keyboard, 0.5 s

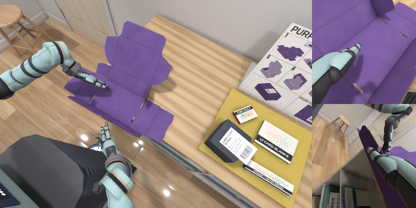R -169 626 70, -9 97 22, -39 -24 89, 24, tips 47 88 62, 23 119 83, 4 129 85. L -272 589 276, -2 69 -72, -69 -53 -49, 25, tips 46 -87 63, 23 -120 81, 3 -128 86. Base. Camera 1440, 1 93 38, 100 -1 0

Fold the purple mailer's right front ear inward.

R> d97 f16 s41 q6 j1 L> x15
